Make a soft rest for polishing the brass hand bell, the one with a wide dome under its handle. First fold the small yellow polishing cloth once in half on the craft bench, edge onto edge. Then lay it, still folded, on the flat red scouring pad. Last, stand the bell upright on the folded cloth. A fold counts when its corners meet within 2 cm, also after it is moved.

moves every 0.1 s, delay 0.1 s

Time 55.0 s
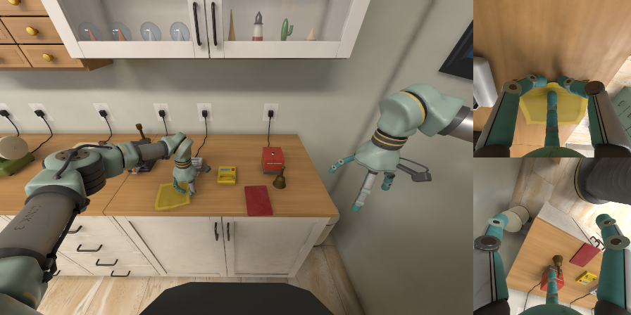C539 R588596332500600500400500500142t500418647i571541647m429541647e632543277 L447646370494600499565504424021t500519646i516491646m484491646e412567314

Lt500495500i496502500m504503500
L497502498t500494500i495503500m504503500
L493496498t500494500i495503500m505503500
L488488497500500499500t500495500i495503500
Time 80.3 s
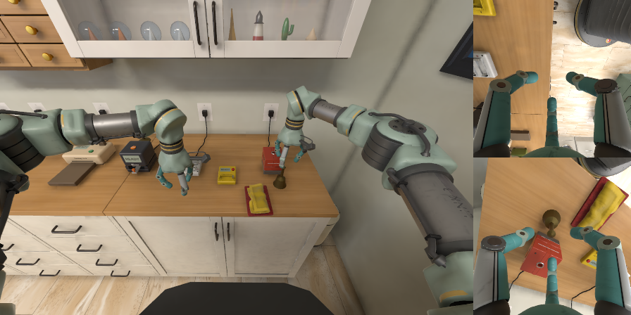C540 R550611382500600500400500500066t500459647i536521646m464521646e580550317 L454608344494600500554503416052t500534646i530483646m470483646e398543306

hold
L501499499
R502498497
L502499500
hold
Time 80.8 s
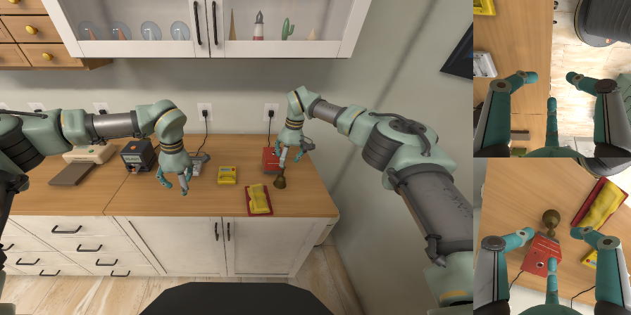C540 R550611382500600500400500500066t500459647i536521646m464521646e580550317 L454608344494600500554503416052t500534646i530483646m470483646e398543306

hold
R500499498
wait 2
R500504499501493500500
R500509499501486500500
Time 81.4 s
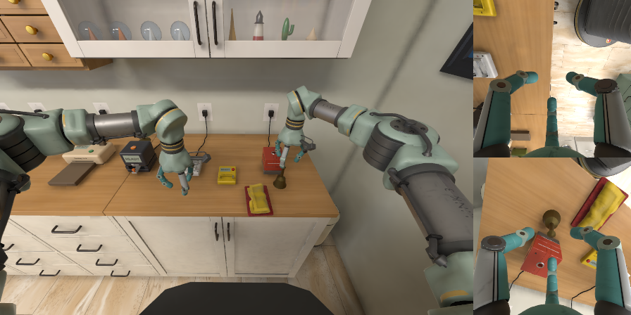C540 R550611381500600500400500500066t500459647i536521646m464521646e581550317 L454608344494600500554503416052t500534646i530483646m470483646e399543306

R500514500500479500500
R500516500500476500500
R500517500500474500500
R500519500501474500500
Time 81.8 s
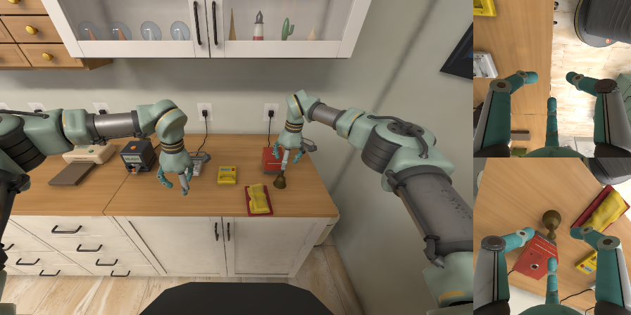C540 R550615382500600500401500483066t500459647i536521646m464521646e580552317 L454608344494600500554503416052t500534646i530483646m470483646e399543306

R500523500501476500500
R500529500501479500500
R500538499500485500500
R500544498
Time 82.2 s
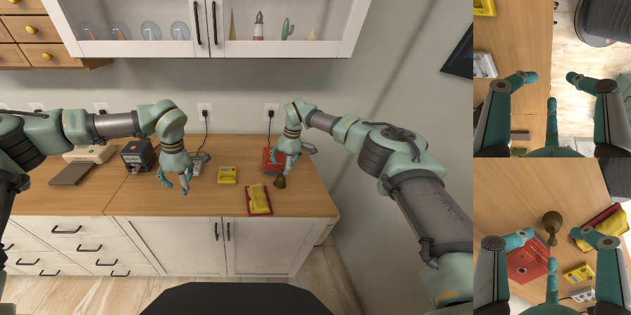C540 R550622383500600501409500458066t500459647i536521646m464521646e580556318 L454608344494600500554503416052t500534646i530483646m470483646e399543306

R500542498
R500534498
R500521498
hold
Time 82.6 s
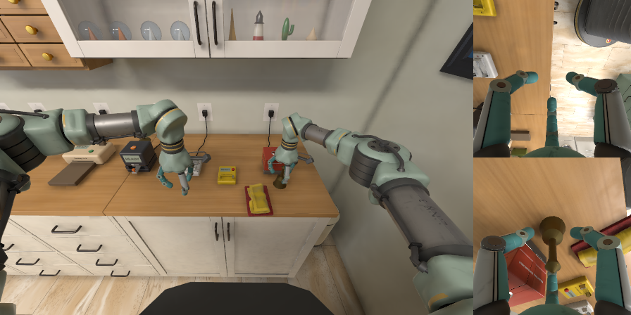C540 R550635383500600500413500452066t500459647i536521646m464521646e578564318 L454608344494600500554503416052t500534646i530483646m470483646e399543306

hold
hold
hold
R501503498t500504500i497498500m503498500
R501506498t500505500i496498500m504498500
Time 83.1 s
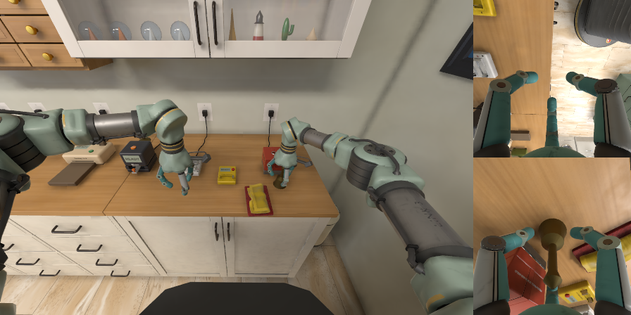C540 R550638383500600500413500452066t500459647i536521646m464521646e577565318 L454608344494600500554503416052t500534646i530483646m470483646e399543306

R501509497t500505500i496498500m504498500
R500508497t500505500i496498500m504498500
R500506497t500505500i496498500m504498500
Rt500505500i496498500m504498500
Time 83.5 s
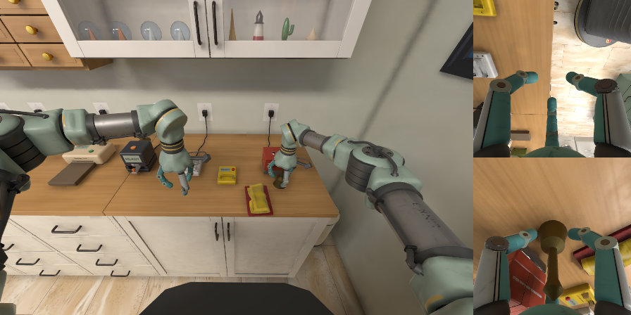C540 R550640383500600500412500452057t500465647i532518646m468518646e577567318 L454608344494600500554503416052t500534646i530483646m470483646e399543306

Rt500505500i496498500m504498500
Rt500505500i496498500m504498500
Rt500505500i496498500m504498500
Rt500505500i496498500m504498500
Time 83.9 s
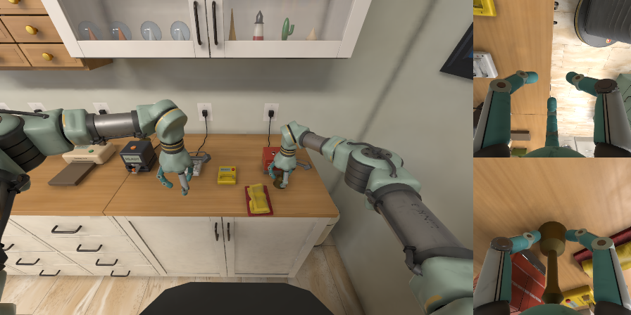C540 R550641383500600500412500452046t500471647i527516646m473516646e577568318 L454608344494600500554503416052t500534646i530483646m470483646e399543306

Rt500501500i496498500m504498500
R500497497i501500500m504497500
R498489496t500508497i492495497m508495497
R496479494t500516493i483490492m516490492
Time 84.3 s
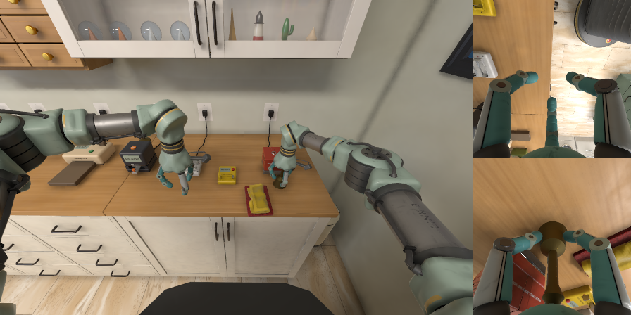C540 R550641383500600500413500452040t500473647i525515647m476514647e577568318 L454608344494600500554503416052t500534646i530483646m470483646e399543306

R491467490t500516493i482490492m516491492
R485461484t500513495
R476465476t500513495i483490492m517490492
R467473468t500515494i481489491m520488490
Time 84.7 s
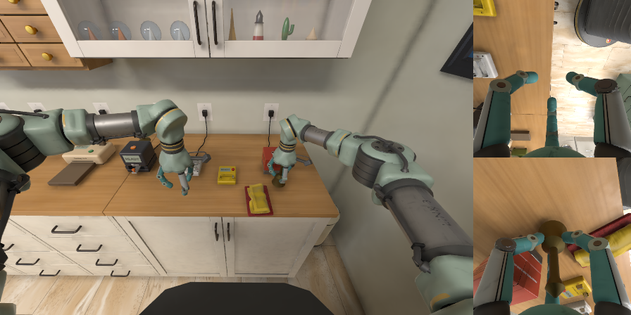C540 R547633380500600501412500452034t500477645i522513645m478513646e579563317 L454608344494600500554503416052t500534646i530483646m470483646e399543306

R461484463t500517492i479488489m522487488
R457491461
R456494461
R458496462i479488489
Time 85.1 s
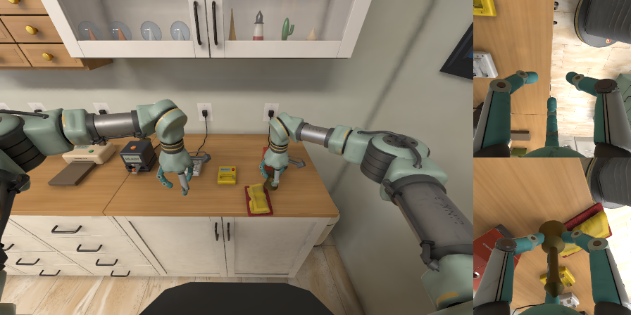C540 R536628370500600501412501452033t500478646i522513645m478513646e582559317 L454608344494600500554503416052t500534646i530483646m470483646e399543306

R465496468
R474497474
R484498484
hold
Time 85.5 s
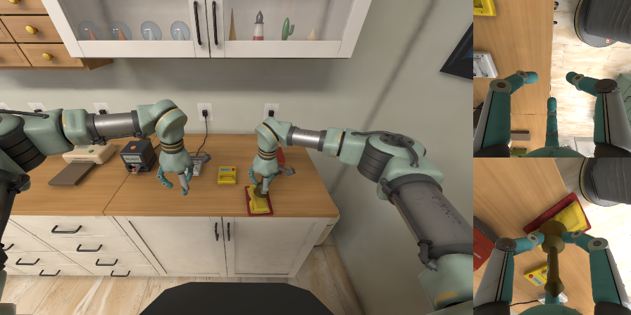C540 R525627360500600501412501452033t500478646i522513645m478513646e581558317 L454608344494600500554503416052t500534646i530483646m470483646e399543306

hold
hold
hold
R501504499
R501510499
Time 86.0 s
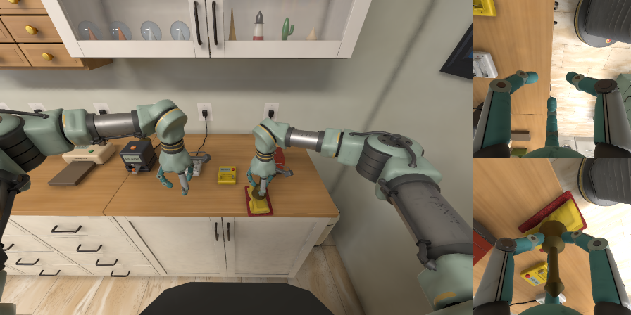C540 R524627359500600500412500452033t500478646i522513645m478513646e580559317 L454608344494600500554503416052t500534646i530483646m470483646e399543306

R501516499
R501519500
R501519500
R501517500
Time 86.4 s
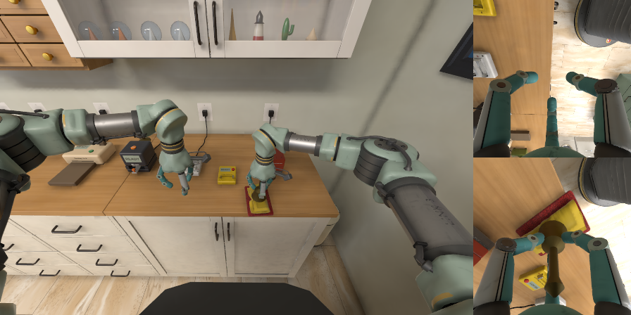C540 R524633359500600500412500452033t500478646i522513645m478513646e580561317 L454608344494600500554503416052t500534646i530483646m470483646e399543306

R501511499
R501506499
hold
hold
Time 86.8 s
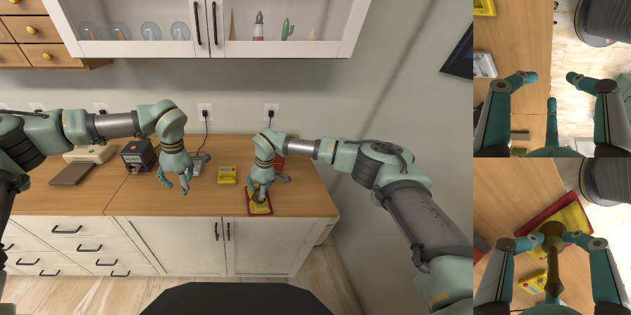C539 R524635360500600501412500452033t500478645i522513645m478513645e580564318 L454608344494600500554503416052t500534646i530483646m470483646e399543306

hold
R501504498t500508497i488494495m512493495
R501504498t500499500i499500500m501500500
Rt500498500i501501500m499501500
Rt500498500i502501500m498501500
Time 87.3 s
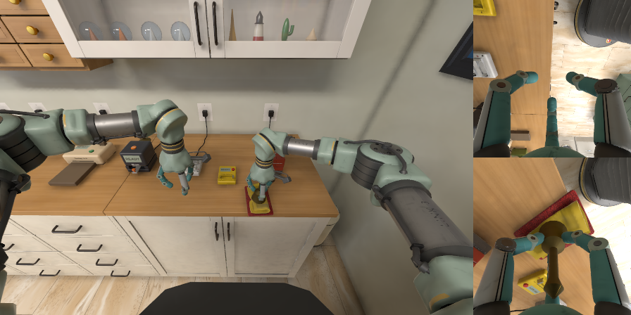C539 R524635360500600501412500452034t500477646i522513645m477513646e579564318 L454608344494600500554503416052t500534646i530483646m470483646e399543306

Rt500497500i503502500m497501500
Rt500491500i507504500m494503500
Rt500481500i515509500m486508500
Rt500484501i512507501m489507501
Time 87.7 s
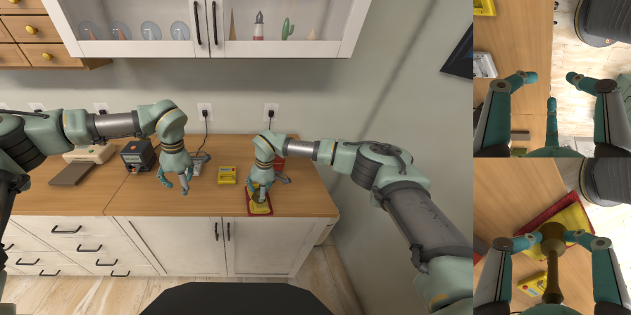C540 R524637360500600500412500452044t500472646i526515646m474515646e579565317 L454608344494600500554503416052t500534646i530483646m470483646e399543306

Rt500491501i507504501m493504501
Rm498501500
R500493499
R500485499
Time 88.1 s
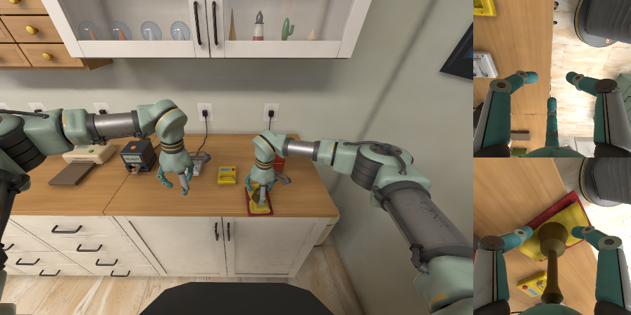C540 R524637360500600500412500452070t500457647i538522647m463522647e580565317 L454608344494600500554503416052t500534646i530483646m470483646e399543306

R500471499
R501458499
R501448498
R501443499
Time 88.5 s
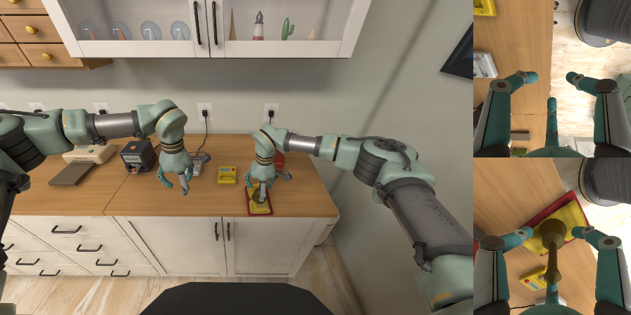C540 R524631360500600500413500452070t500457647i537522647m463521646e580561317 L454608344494600500554503416052t500534646i530483646m470483646e399543306

R501441495
R503440490
R504443481
R507447473
